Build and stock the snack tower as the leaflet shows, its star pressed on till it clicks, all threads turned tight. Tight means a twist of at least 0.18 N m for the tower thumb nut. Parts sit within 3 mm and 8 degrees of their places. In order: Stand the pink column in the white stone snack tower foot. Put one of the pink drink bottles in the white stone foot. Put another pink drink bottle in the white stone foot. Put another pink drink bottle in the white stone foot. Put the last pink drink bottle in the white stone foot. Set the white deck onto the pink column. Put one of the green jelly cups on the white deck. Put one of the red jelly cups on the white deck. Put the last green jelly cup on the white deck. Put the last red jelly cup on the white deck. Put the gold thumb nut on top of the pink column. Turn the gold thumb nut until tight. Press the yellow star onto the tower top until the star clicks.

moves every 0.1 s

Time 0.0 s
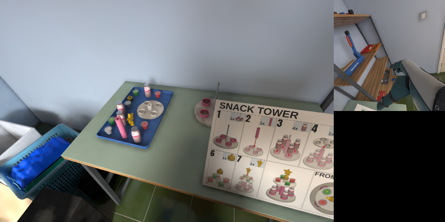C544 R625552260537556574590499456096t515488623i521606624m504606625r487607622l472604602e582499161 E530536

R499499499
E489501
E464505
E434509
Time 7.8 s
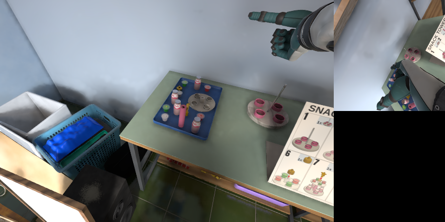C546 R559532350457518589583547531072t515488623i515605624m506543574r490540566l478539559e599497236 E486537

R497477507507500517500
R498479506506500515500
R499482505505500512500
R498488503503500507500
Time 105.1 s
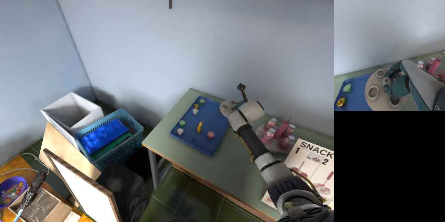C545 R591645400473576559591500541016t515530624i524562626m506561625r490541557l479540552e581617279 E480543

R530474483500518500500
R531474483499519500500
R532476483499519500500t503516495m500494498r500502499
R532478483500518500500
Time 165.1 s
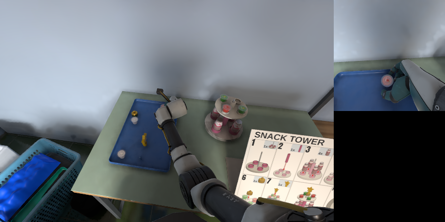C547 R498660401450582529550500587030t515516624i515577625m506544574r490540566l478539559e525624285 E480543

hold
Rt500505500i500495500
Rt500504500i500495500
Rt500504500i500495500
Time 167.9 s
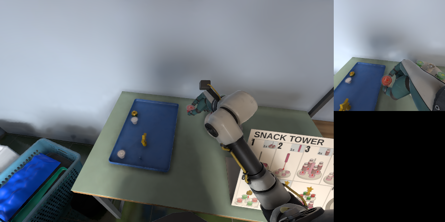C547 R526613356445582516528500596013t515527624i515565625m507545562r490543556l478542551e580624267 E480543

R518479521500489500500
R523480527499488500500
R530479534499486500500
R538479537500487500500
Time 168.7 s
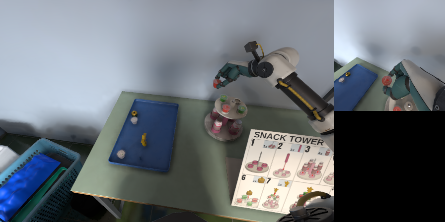C547 R555600381443582496494501600013t515527624i515565625m507545562r490543556l478542551e609581280 E480543

R553496510501495500500
R553505504501496500500
R552515499501497500500
R543527495500497500500
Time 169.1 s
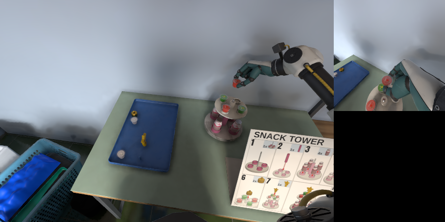C547 R577604384443582493488500599013t515527624i515565625m507545562r490543556l478542551e611575281 E480543

R532537494500497499500
R518539494500497499500
R508533495501497499500
R502520495501498500500t501510498i501490497
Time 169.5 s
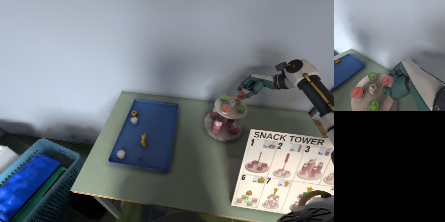C547 R584619383443582490484500599013t515527624i515565625m507545562r490543556l478542551e608581281 E480543

R500507495500499500500t501506499i501493498
Rt501504500i501495499m500499502r500500501l501499501
Rt501505499m500499503r500499502l501499502
Rt500505499i500496499m500499503r500499503
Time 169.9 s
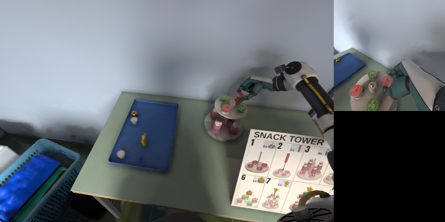C547 R584620383444582489483501599013t516526625i516565626m507544564r490542557l479541552e608582282 E480543

Rm500500503
hold
hold
R500501497502500503500
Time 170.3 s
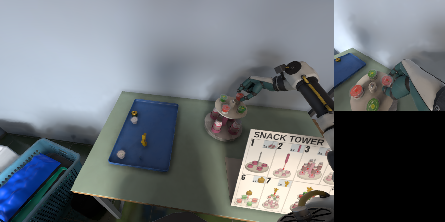C547 R584620383443582490483501599013t516526624i515565625m507544566r490542559l479541553e608583282 E480543

R500504497503500505500
R500506497503500505500
R500506496
R500506496501500501500
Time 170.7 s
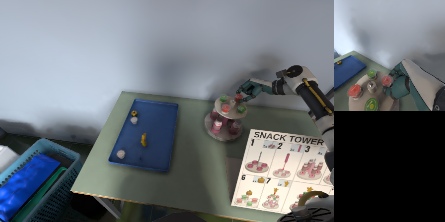C547 R584624383438578492483497598013t516526624i515565625m507544566r490542559l479541553e607584282 E480543

R500505496
R500503496
hold
hold
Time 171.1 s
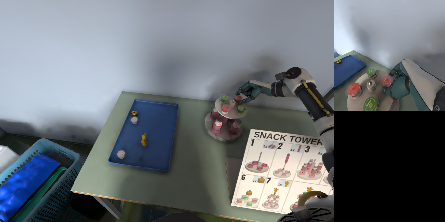C547 R584625383438578492483496598013t516526624i515565625m507544566r490542559l479541553e606585282 E480543

hold
Rt500502499i501497499
Rt500499500i500499500
Rt500498500i500502500
Rt500496500i500505500
Rt500490500i500512500m500500502r500500502l500500501
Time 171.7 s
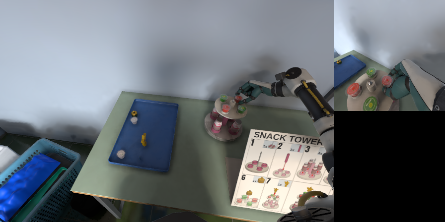C547 R584625383438578492483497598017t516524624i515567625m507544567r490542559l479541553e606585282 E480543

Rt500488500i500514500r500498503l500499504
Rt500491500i500510500m499499505r500498504
Rt499496500m499499505r500498504l500500503
Rm500500505l500500502
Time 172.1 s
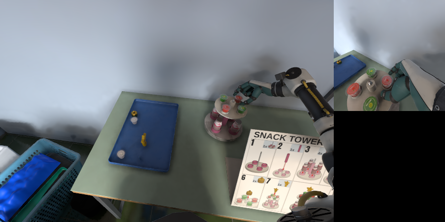C547 R584625383438578492483497598034t516513624i515580625m506543571r490540563l478540557e606585282 E480543

Rm500500503r500500502
Rr500500502
Rl501500501
hold
Rr500501501
Rl500499501
hold
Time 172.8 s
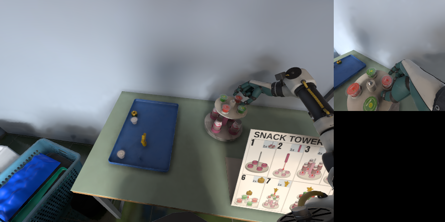C547 R584625383438578492483497598034t515513624i515580625m506543574r490540566l479540559e606585282 E480543

R499492496
R499481496
R498471495500500499500
R494463493499500498500
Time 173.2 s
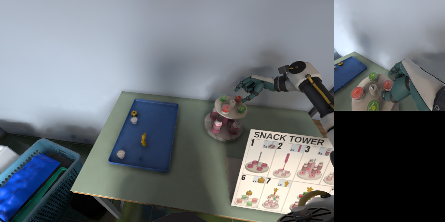C547 R583617383439579491482497598034t515513624i515580625m506543574r490540566l478539560e608581281 E480543

R488462491499501497500
R481464488499501496500
R480468487499500497500
R485473489499500498500
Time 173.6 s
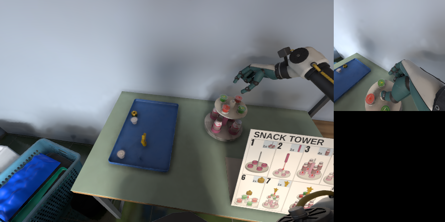C547 R576603381443582490483500599034t515513624i515580625m506543574r490540566l478539560e613570279 E480543

R491482491
R496491493
hold
hold
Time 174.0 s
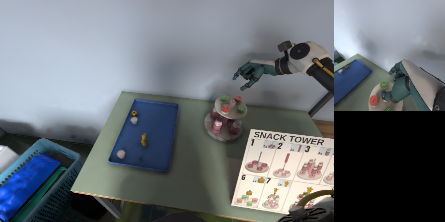C547 R574600380443582490483501599034t515513624i515580625m506543574r490540566l478539560e614568279 E480543

hold
hold
R500499493
R500499492
hold
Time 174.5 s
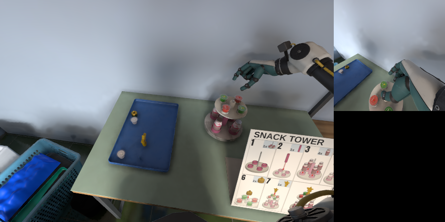C547 R574600380443582490483500599034t515513624i515580625m506543574r490540566l478539560e614567278 E480543

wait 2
Rt500499500i500501500m500500501
Rt500494501i502508501m499501512
Rt500485501i505516501m499515535
Rt500479499i506519500m499537547
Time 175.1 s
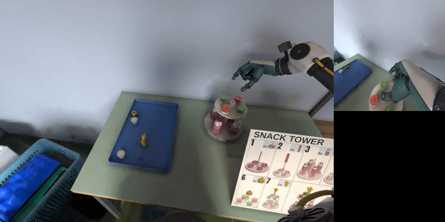C547 R574600380443582490483500599044t515507625i517588627m505544588r490540566l478539560e614566278 E480543

Rt500481498i506517498m501558538
Ri504510498m501545518
Rm501528502
Rm501512499
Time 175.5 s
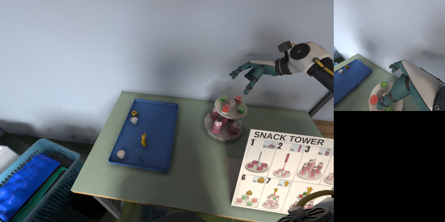C547 R574600380443582490483500599096t515489623i523605625m506599626r490540566l478539560e614566278 E480543

hold
hold
Rm500501500 B500500503
B499500515
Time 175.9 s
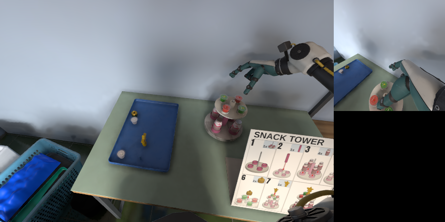C547 R574600380443582490483500599096t515488623i523605625m507606625r490540566l478539560e614566278 E480543

B497501532
B495501547
B494501557
R500499493500500499500 B494501564
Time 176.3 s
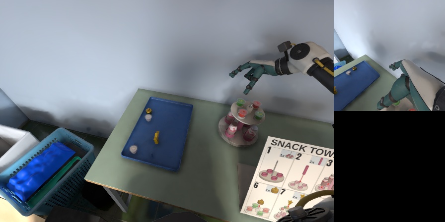C547 R574600380443582490483500599096t515488623i523605625m507606625r490540566l478539560e614566278 E480543

B494501565
B494501560
B495502549
R500498496 B496502536
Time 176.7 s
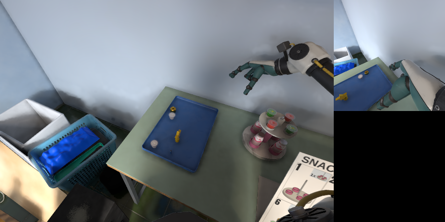C547 R574600380444582489483501599096t515488623i523605625m507606625r490540566l478539560e613568280 E480543

B498501520
R499499499
R499500501
hold
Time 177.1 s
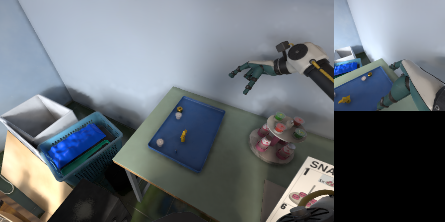C547 R574600381444582490483501599096t515488623i523605625m507606625r490540566l478539560e612571282 E480543

R499498499501500500500
R499497498501500500500
hold
hold
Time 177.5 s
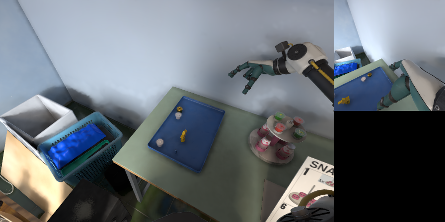C547 R574600382444582490483500599096t515488623i523605625m507606625r490540566l478539560e611572282 E480543

R500496498t500501500i501498500m500499500
R506485499500502498500t500511501i501488501m500488500
R512472500501504497500t500516501
R510462503501503497500t500515501i500492499m500488500
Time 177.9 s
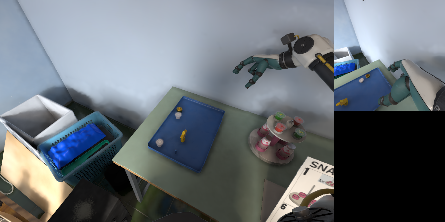C547 R577593383446584493486500599079t515500624i524593626m506595625r490540566l478539560e612569282 E480543

R504459505t500512500i500493499m500488500
R493466511500498498500t500513500i500490500m500488500
R480476517501495497500t500513500i500488500m500488500
R468485521501493496500t500510500i500488500m500488500
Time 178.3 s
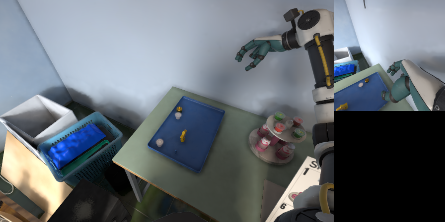C547 R573581389449585491482500598052t515515624i524582626m506582625r490540566l478539560e599578296 E480543

R458498523501496493500t500503500i500495500m500495500
R452510523501500491500t500502500i500495500m500495500
R450520521502504489500i500498500m500499500
R452526518502508489500t501506499i499496499m500496499r500500498l501500498
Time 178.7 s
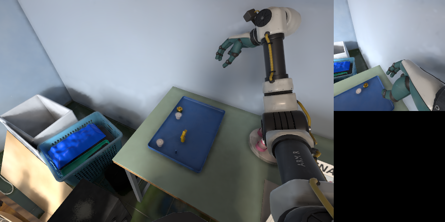C547 R554586399460591493484500599043t515518624i524576626m506576625r490540566l478539560e577586310 E480543

R455531514502512489500t500502500i500498500m500498500r500500499l501500500
R457534511501514489500t500499500i500499500m500499500r500499500
R459536507501516489500t500498500i500501500r500500501l500500501
R461537505500517489500m500501500
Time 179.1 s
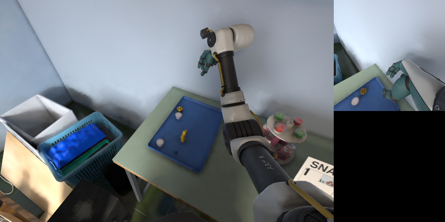C547 R538601404474597501505500600040t515519624i524574625m506574625r490540566l479539559e555598312 E480543

R465538503499517490500
R468539501499518491500
R471540499499518492500
R474540497498518493500
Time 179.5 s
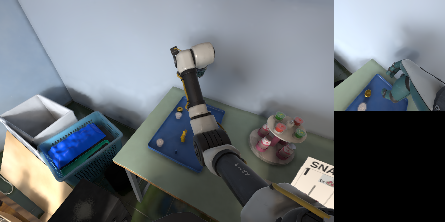C547 R526618405486599504531500595041t515519624i523575625m506575625r490540566l479539559e534606308 E480543

R478541496497519493500
R481543495497519493500
R485545493498518494500
R491546492498517495500
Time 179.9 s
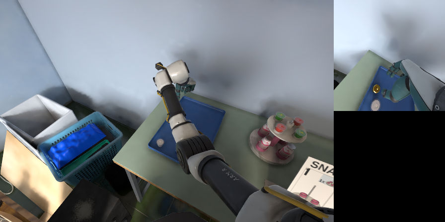C547 R519637403496600502555500583041t515519624i523575625m506575625r490540566l479539559e522608304 E480543

R498540493498513496500
R502530494498509497500
R503515496
hold
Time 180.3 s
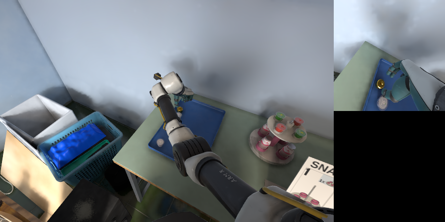C547 R520649401500600500564500577041t515519624i523575625m506575625r490540566l479539559e519609302 E480543

hold
hold
R499498499
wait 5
R500497500
hold
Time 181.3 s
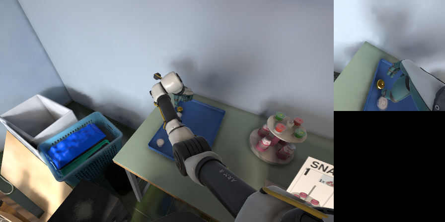C547 R519648401500600500564500577041t515519624i523575625m506575625r490540566l479539559e519608303 E480543

hold
hold
R500506499
R500515500
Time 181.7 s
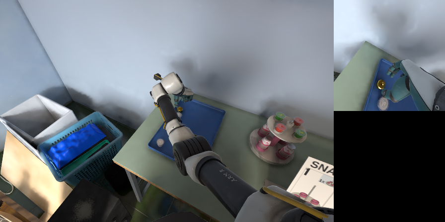C547 R520650402500600500564500577041t515519624i523575625m506575625r490540566l479539559e519608303 E480543

R500521500
R500521499
R500518499
R500514499
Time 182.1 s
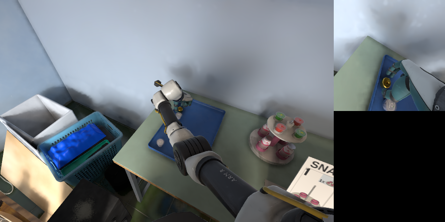C547 R520660402500600500564500577041t515519624i523575625m506575625r490540566l479539559e520608303 E480543

R500506499
R500501498
hold
hold
Rt500505500i500496500m500495500
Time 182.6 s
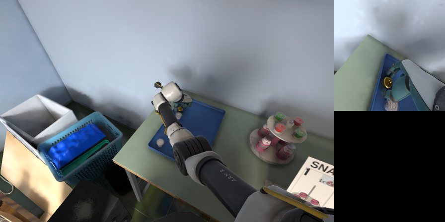C547 R520661402500600500564500577041t515519624i523575625m506575625r490540566l479539559e520608303 E480543

hold
Ri500496500m500495500
Rt500503500i500496500m500495500
Rt500503500i500496500m500495500
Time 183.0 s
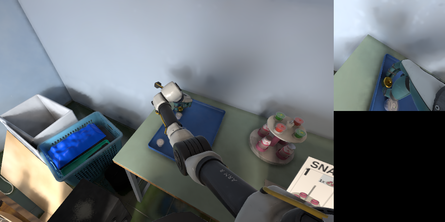C547 R520661402500600500564500577030t515524624i523570625m506568625r490540566l479539559e520608303 E480543

Rt500503500i500496500m500495500
Rt500499500i500496500m500498500
Ri500496500m500500499
Rt500501500i500501500m500499499
Rt500508499i500499500m500496499r500500499l500500499
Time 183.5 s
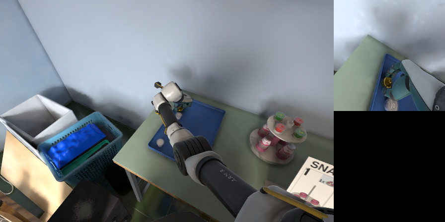C547 R520661402500600500564500577028t515523624i524566625m506566625r490540566l479539559e520608303 E480543

Rt501513498i500498499m500494499r500500497l501500497
Rt500507498i500498499m500496499
R499496498t500507498i500497499m500495498r500500497
R499488498t500508498i499496499r500500497l501500498
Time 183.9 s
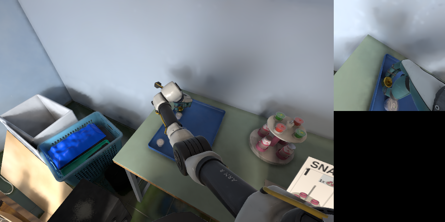C547 R520661402500600500564500577026t516525624i524567625m507566625r490540563l479539557e520608303 E480543

R500478499t500510498m499494498l500500498
R500474499r500500497l500500498
R500476499r500500497l500500498
R499485498i500496499m500494498l500501498
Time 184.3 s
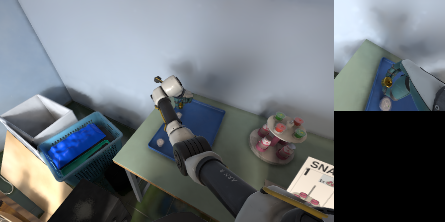C547 R520652402500600500564500577025t516526624i523566625m506565625r490540560l479539554e520608303 E480543

Rt500510498r500501497l500501498
Rt500511498l500501498
Rm500493498
R500497499i499495499r500501499l500501499
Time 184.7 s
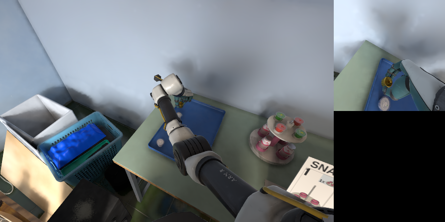C547 R520651402500600500564500577025t516526624i524566625m506566625r490541557l478540552e519608303 E480543

R500493499t500511497e500492503
R500486499t500512497r499501499l500501499e500485502
R499479499r499501499e500476502
R499475498e500472502
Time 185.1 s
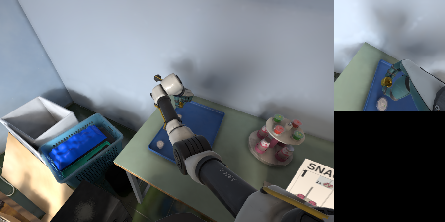C547 R519650403500600500564500577025t515526624i524566625m506565625r490542556l478541551e519607304 E480543

R499470499t500513497m500492497r500502499e500470502
R500473498e500471502
R500476498e500471501
R500478498e500471501
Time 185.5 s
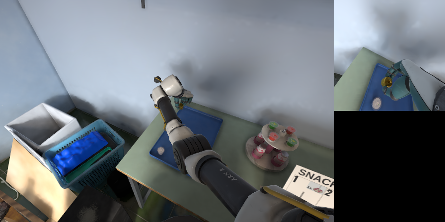C545 R518649406500600500564500577025t515526624i524566625m506565625r490543556l478542551e518606307 E480543

R500478499e500471502
R500477499e500472502
R500478498e500473502
R499478498e500473501
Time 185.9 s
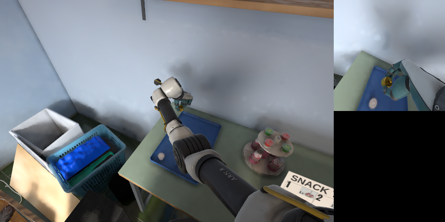C545 R517650408500600500564500577025t515526624i524566625m506565625r490543556l478542551e517605309 E480543

R499478498e500473502
R499478498e500473502
R500479498e500473502
R500483498e500475502
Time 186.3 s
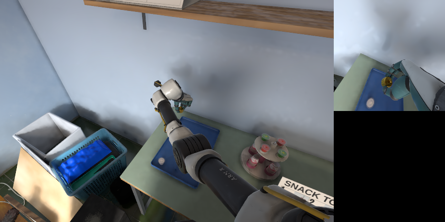C544 R517652408500600500564500577025t515526624i524566625m506565625r490543556l478542551e517604309 E480543

R500490498
hold
hold
hold
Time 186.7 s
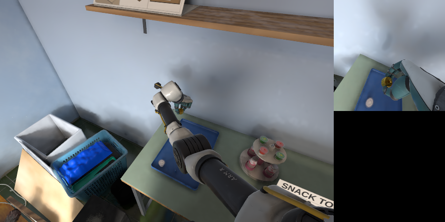C544 R517653408500600500564500577025t515526624i524566625m506565625r490543556l478542551e517604309 E480543

hold
hold
B500500496
B501499485
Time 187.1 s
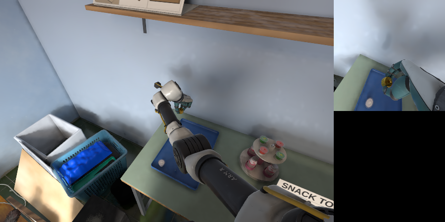C544 R517653409500600500564500577025t515526624i524566625m506565625r490543556l478542551e517604309 E480543

B503498469
B504498454
Rm500491496 B504497443
B504497435
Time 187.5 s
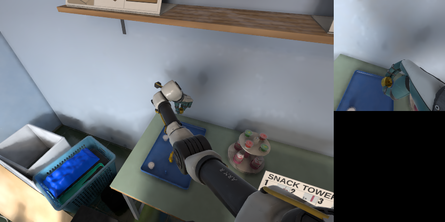C544 R518653407500600500564500577025t515526624i524566625m506565625r490543556l478542551e518605307 E480543

B505496432
B505496433
B505496438
B504497446
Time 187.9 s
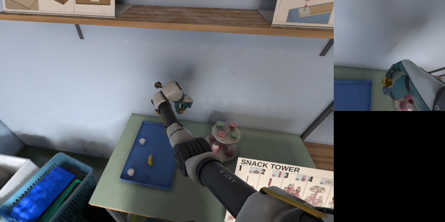C544 R518653407500600500564500577024t515526624i524566625m506565625r490543556l478542551e518606306 E480543

B503497459
R499497496 B503498475
hold
hold
